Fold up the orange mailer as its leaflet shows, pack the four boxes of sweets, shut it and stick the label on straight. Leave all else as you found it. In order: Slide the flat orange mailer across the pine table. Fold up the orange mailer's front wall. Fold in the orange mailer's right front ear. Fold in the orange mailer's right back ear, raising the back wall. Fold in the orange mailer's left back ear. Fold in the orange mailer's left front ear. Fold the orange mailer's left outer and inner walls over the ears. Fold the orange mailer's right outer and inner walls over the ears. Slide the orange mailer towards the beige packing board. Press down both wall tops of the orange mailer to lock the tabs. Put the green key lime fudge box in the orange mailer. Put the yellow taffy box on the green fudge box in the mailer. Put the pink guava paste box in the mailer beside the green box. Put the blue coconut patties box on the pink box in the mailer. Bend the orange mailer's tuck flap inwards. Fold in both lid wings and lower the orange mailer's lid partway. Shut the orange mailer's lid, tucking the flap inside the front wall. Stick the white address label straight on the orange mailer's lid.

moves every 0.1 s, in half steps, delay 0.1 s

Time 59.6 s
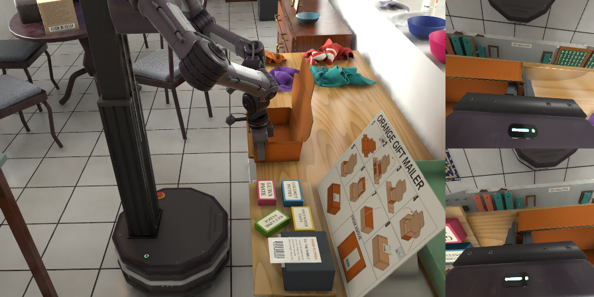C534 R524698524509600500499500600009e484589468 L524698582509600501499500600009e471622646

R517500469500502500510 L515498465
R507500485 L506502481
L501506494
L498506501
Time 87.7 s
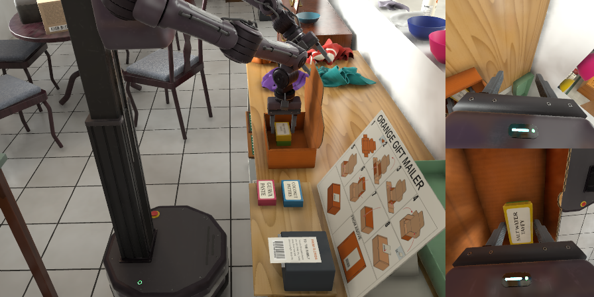C534 R544694558499600500400499502065e506589505 L582653599561568459574433499070e477579662

hold
hold
hold
R497490500
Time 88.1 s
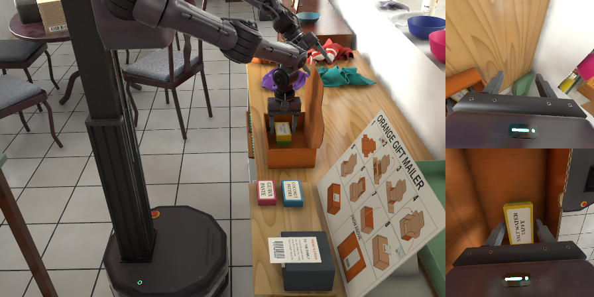C534 R544694558500600500400500502065e506590505 L582652599561568459574433499070e477579662

R497454500
R494418492502500499497
R485416461e530466425
R472436429
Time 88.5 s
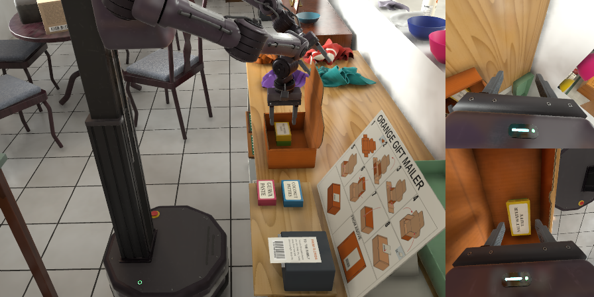C534 R544685558500600500400500502065e509586499 L582653599561568459574433500070e477579662

R462466400
R455490383
R452500375
R452500375
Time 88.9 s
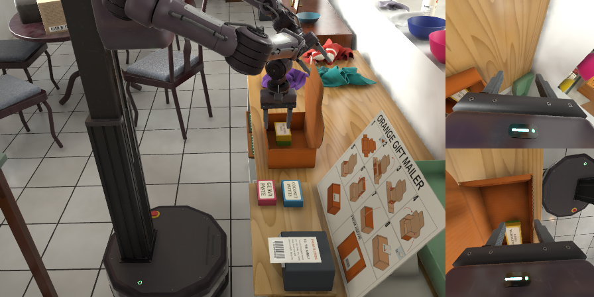C534 R535676535501600501400501502062e510583473 L582652599561568459574433499070e477579662

R451500378
R456502377
R464512376e446478406
R473522375498500501500
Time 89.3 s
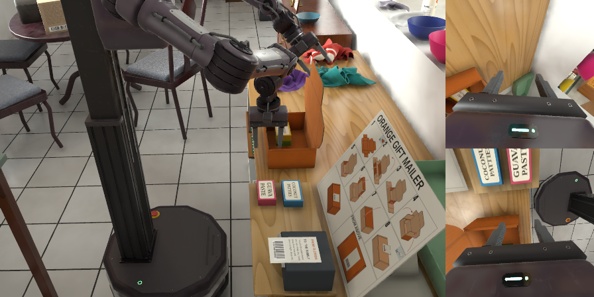C534 R525677508500600501400500502062e499581448 L582652599561568459574433499070e477579662

R485532374
R493536383
R498524428
R498508477
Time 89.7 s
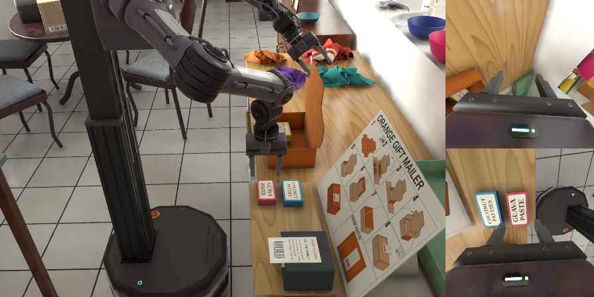C534 R523684483500600500400500502062e486577432 L582652599561568459574433499070e477579662

hold
hold
hold
R499530496
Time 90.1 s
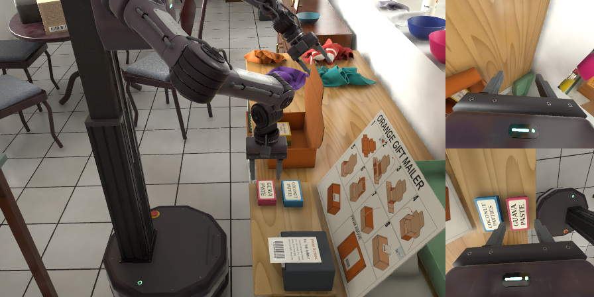C534 R523684482500600500400500502062e484577430 L582653599561568459574433499070e477579662

R501560492500500500481
R501566494
R502552499
R497528500
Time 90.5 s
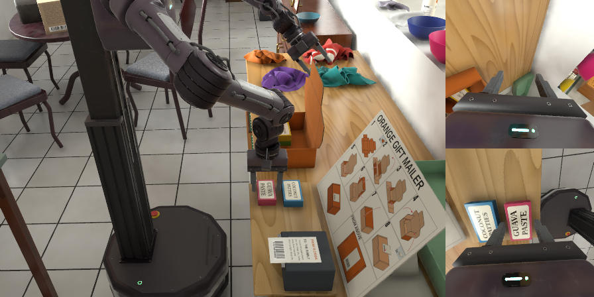C534 R523696481499600500400499502061e485582433 L582652599561568459574433499070e477579662

hold
R497504500
hold
hold
hold
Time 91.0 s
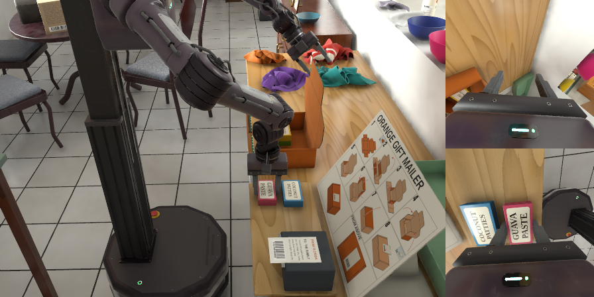C534 R523698481500600500400500502051e486583435 L582652599561568459574433499070e477579662

hold
R497496500e506494501
R496458505e503478490
R500416517e501466484
R503406554e522474507
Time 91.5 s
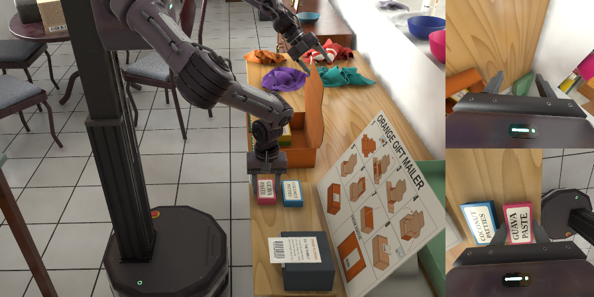C534 R523695482500600500400500502051e486581434 L582653598561568459574433499070e477579662

R509422594
R525450616
R540472623
R552490623
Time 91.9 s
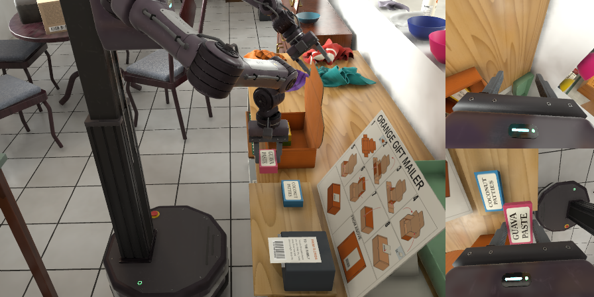C534 R526679499500600500400500502051e494579440 L582652599561568459574433499070e477579662

R557500619
R557502616
R551502608e539502619
R531500566
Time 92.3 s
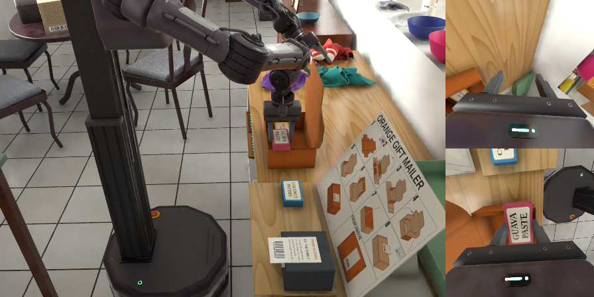C534 R538678522499600500400499502051e507583465 L583653599561568459574433499070e477579662

R509498520
hold
hold
hold
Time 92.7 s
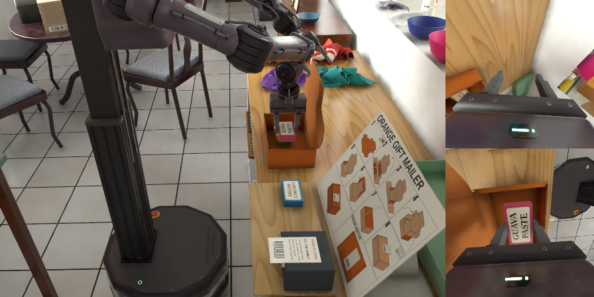C534 R544679534500600500400500502051e510583474 L582653599561568459574433500070e477579662

hold
R498534501500498500500
R499568498
R497582495
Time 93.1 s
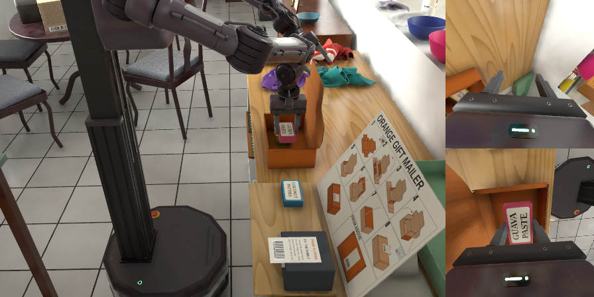C534 R544681534500600500400500501051e510584475 L582652599561568459574433499070e477579662

R498578497500500497514
R498558497
R498530497
R496510498
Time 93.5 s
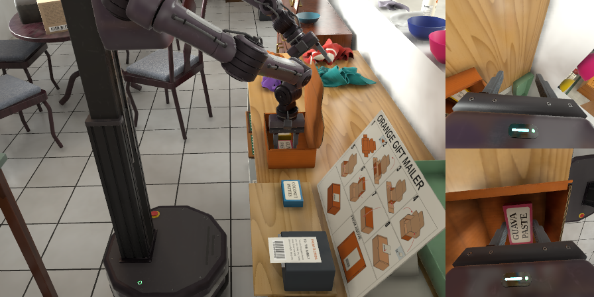C534 R544698534500600500400500501052e507591481 L582653599561568459574433499070e477579662

R496504498
hold
hold
hold
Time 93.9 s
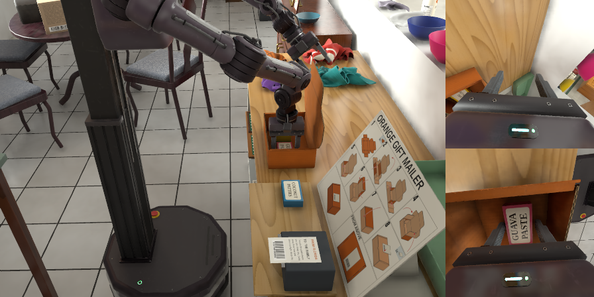C534 R544700534500600500400500501065e506592482 L582652599561568459574433499070e477579662

R498490497
R498456497
R499418498
R498402494
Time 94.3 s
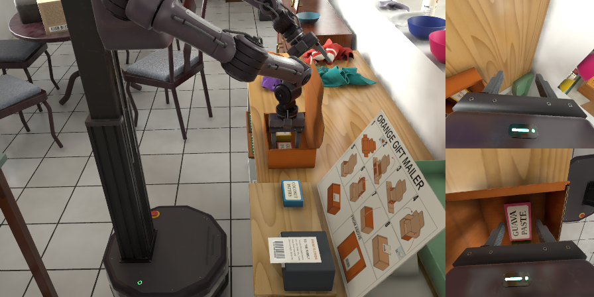C534 R544693534501600500400501501065e507590479 L582653599561568459574433499070e477579662

R496408481501500502511e515456462
R495438440
R495470399
R494492377
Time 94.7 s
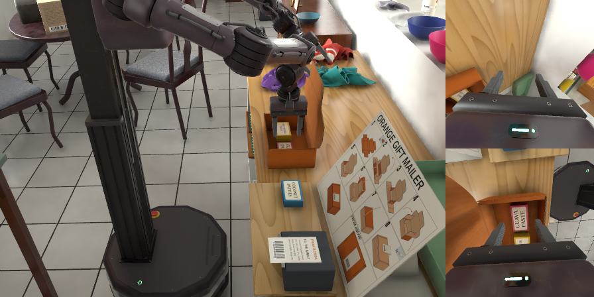C534 R543678528501600500400501501065e509582468 L582653599561568458574433500070e477579662

R494502373
R493514375
R497524380
R499530381
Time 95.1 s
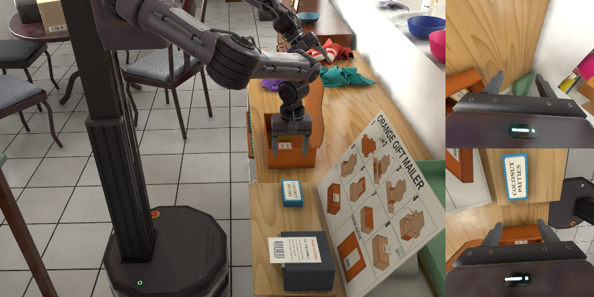C534 R542679498500600501400500501076e500579448 L582652598561568459574433499070e477579662

R498532389500502500500e469490459
R498522431
R498506477
hold
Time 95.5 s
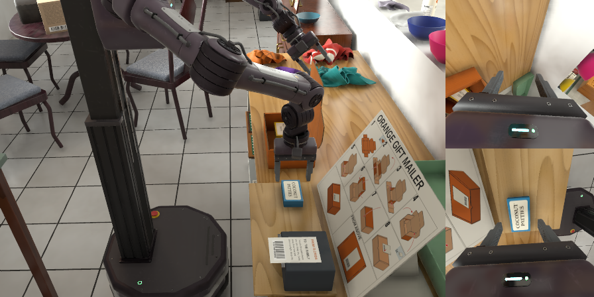C534 R542684479500600501400500502076e493577438 L582652598561568459574433499070e477579662

hold
hold
hold
R499530498
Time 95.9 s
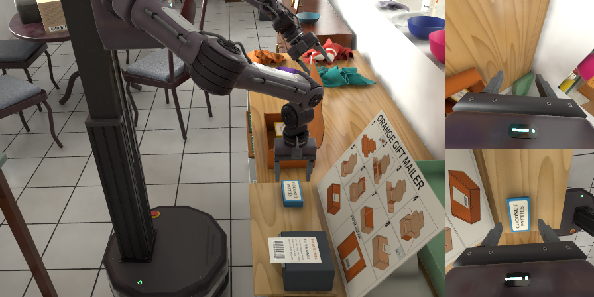C534 R542684480500600501400500502076e493577438 L582653599561568459574433499070e477579662

R499560498499500498470
R497566500
R498552501
R497528500
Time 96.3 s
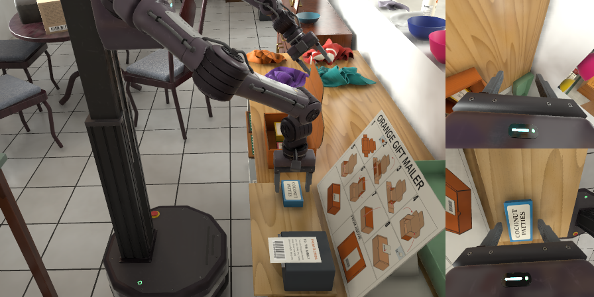C534 R542694479500600500400500502076e494582442 L582652599561568459574433499070e477579662

R497508500
R497500500500500500500
hold
hold
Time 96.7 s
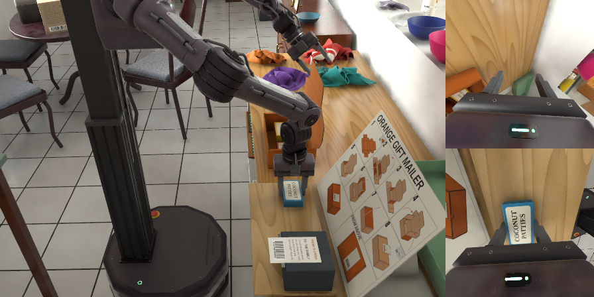C534 R542698480500600500400500502054e494584443 L582652599561568459574433499070e477579662

R497500500500500500490
hold
R497492500
R498456504
R499418516
R498412550
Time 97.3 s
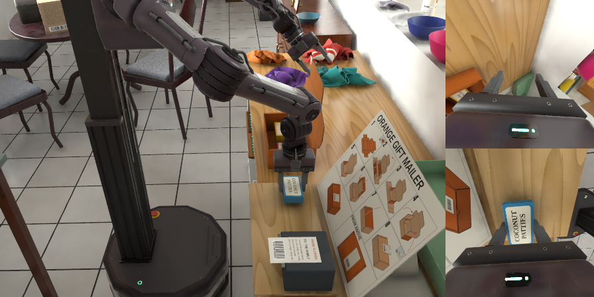C534 R542692480500600500400500502054e494582442 L582653599561568459574433499070e477579662

R498426587500498500500e535482529
R499448613
R501470624
R501488626
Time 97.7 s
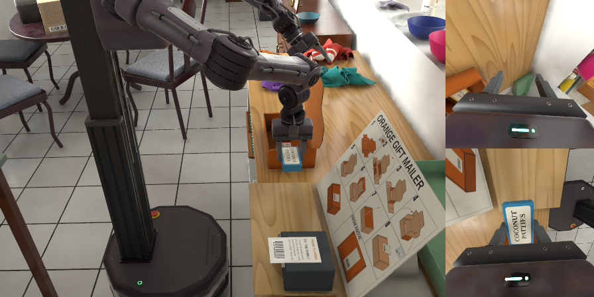C534 R542679497501600500400501501054e499578445 L582652598561568459574433499070e477579662

R502498625
R500502625
R498502616
R499502572
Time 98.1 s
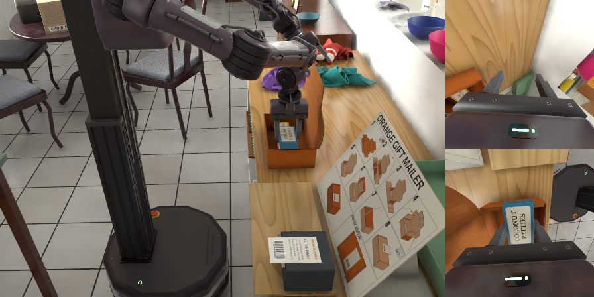C534 R543678528500600500400500501054e508583466 L582652599561568459574433499070e477579662

hold
hold
R498498494
R498502497
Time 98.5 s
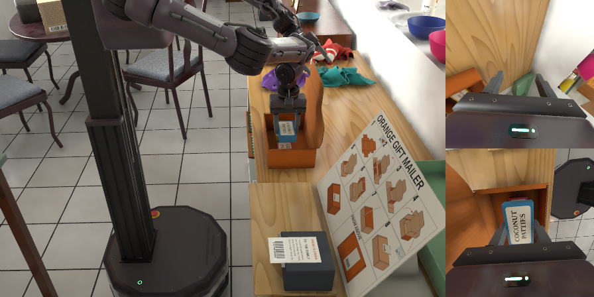C534 R544679534500600500400500501054e509584473 L582652599561568459574433499070e477579662

R497522500e502500513
R497544500500498500500e498512521
R499552498
R497554495500500500514
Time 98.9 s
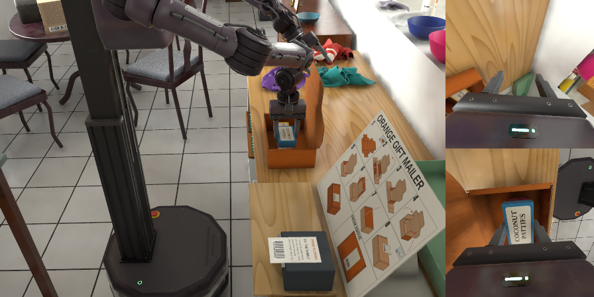C534 R544685534500600500400500500054e509585475 L582652599561568459574433500070e477579662

R498540497
R498526497
hold
R497502500
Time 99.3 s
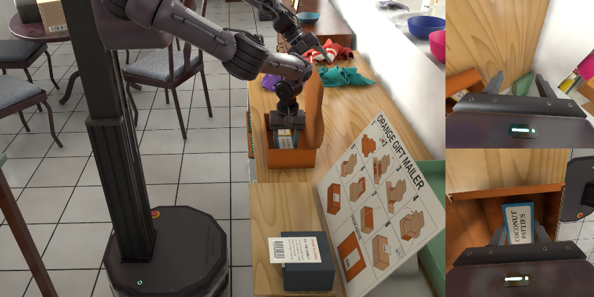C534 R544694534500600500400500500054e508589479 L582653599561568459574433499070e477579662

hold
hold
hold
R498490497
R496454498
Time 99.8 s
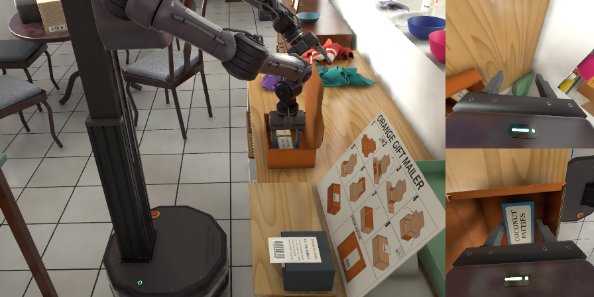C534 R544694534500600500400500500068e507589479 L582653599561568459574433499070e477579662

R499416496504500499462
R505396482519500499500
R509396464536500502500
R515402445556500503500
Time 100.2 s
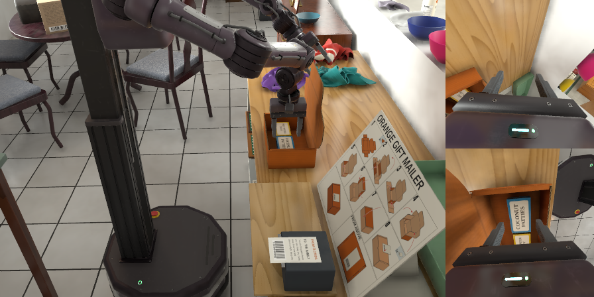C534 R544679533501600506400501501064e508584468 L582653599561568458574433500070e477579662

R519408436567500502500e428474355
R525410434576500500500e420478378
R534408437583500500500
R547416448586500501500
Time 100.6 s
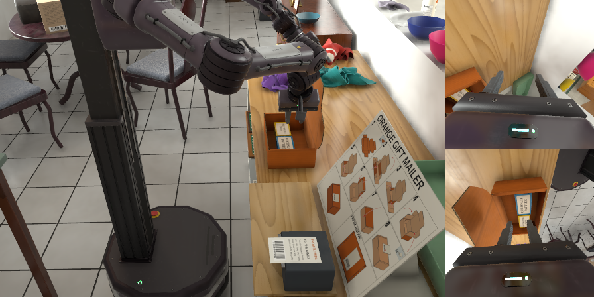C534 R548658520500586550400500501030e493578439 L582652598561568459574433499070e477579662

R561428462586500501500
R565448489573500500500
R561470514553500499500
R538486520530500501500
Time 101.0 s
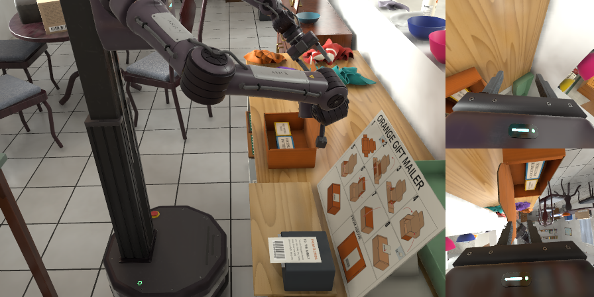C534 R560643512500543590400499501030e489580436 L582652598561568459574433499070e477579662

hold
hold
hold
hold
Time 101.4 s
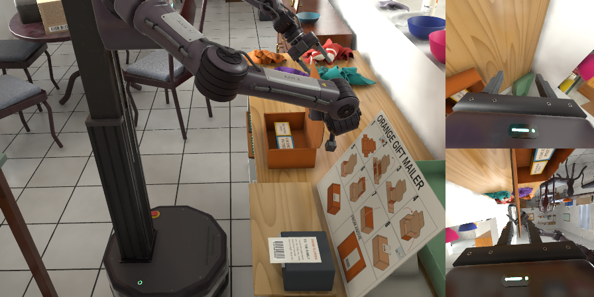C534 R566642515500531595400499500030e494582442 L582653599561568459574433499070e477579662

hold
R501500502
hold
hold
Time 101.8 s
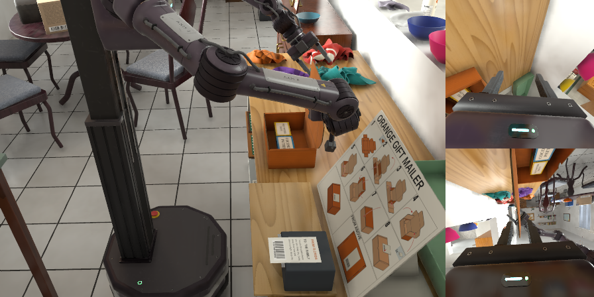C534 R566642514500531595400499501030e494583442 L582653599561568459574433499070e477579662

hold
R497500500
R497500500
R497498507
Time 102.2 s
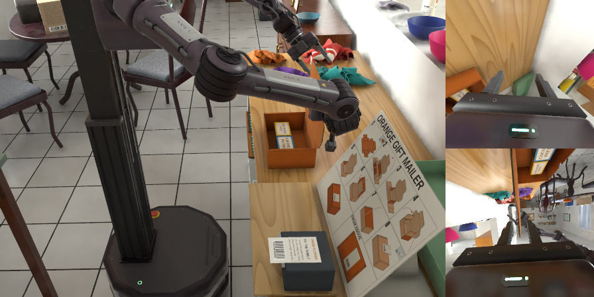C534 R566642514500531595400499501030e494583442 L582652599561568459574433499070e477579662

R499500530501500502500
R498502550501502502470
R499504557500502503500
R498504550501502504500
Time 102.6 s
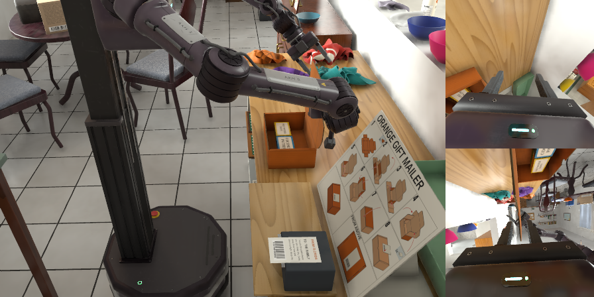C534 R566642520500531595400498501030e495584444 L582652599561568459574433499070e477579662

R500500527
R497498507
hold
hold
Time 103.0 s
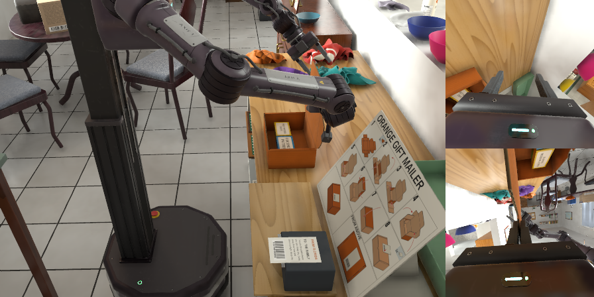C534 R567643527500530595400496502002e495587447 L582653599561568459574433499070e477579662

hold
R496498498499500496500
R496502498499500481500
R493504497500500468500
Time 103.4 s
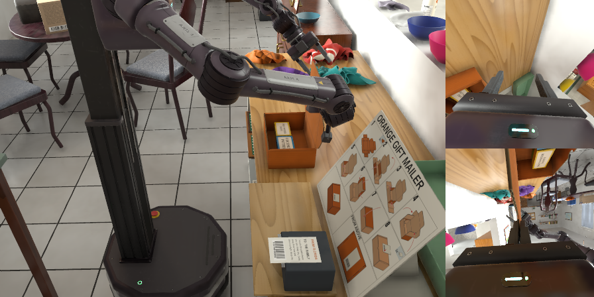C534 R567643527501530595400499502002e495587446 L582652599561568459574433499070e477579662

R492504499499500464500
R492504499499502464500
R493506497499502464500
R494506499501500463500
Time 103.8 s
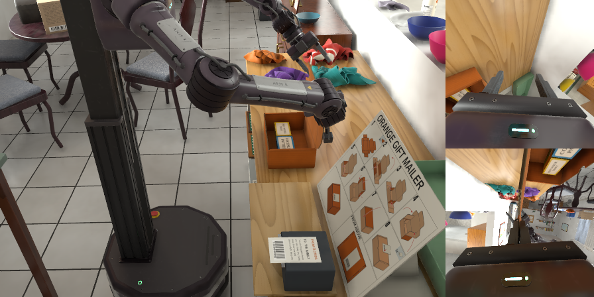C534 R565643527509530595403525501002e490588442 L582652599561568459574433499070e477579662

R494506499500500461500
R493506497501502463500
R493506497501502463500
R494508499501500463500
